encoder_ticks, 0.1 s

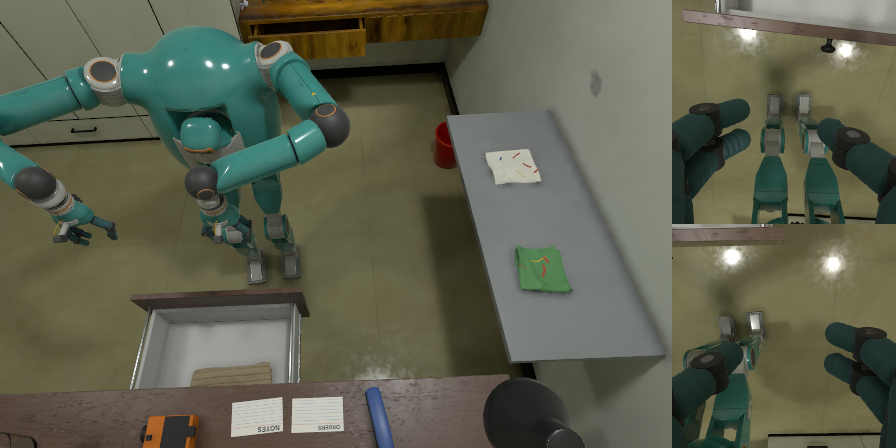R joints 79 80 -63 116 -83 89 -36, 404 -281 991, -1 0 -100, -1 -100 0, 55, tips 0 -37 146, 12 36 147, -12 36 146. L joints 99 49 -78 101 -81 85 -17, 442 80 992, 0 -2 -100, 2 -100 2, 45, tips 0 31 145, 12 -31 147, -12 -31 147. Torso joints 481. Base. Camera 956 359 1840, -53 0 -85, 7 100 -5
2952,2955,1330,3362,1105,3065,1644,55,0,-37,146,12,36,147,-12,36,146,3169,2603,1164,3194,1121,3016,1857,45,0,31,145,12,-31,147,-12,-31,147,481,0,0,2048

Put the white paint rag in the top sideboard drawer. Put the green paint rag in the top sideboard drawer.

2953,2953,1329,3361,1104,3066,1645,56,0,-37,146,12,35,147,-12,37,146,3168,2603,1165,3193,1121,3016,1855,45,0,32,146,12,-31,147,-12,-31,147,481,11,2,2086
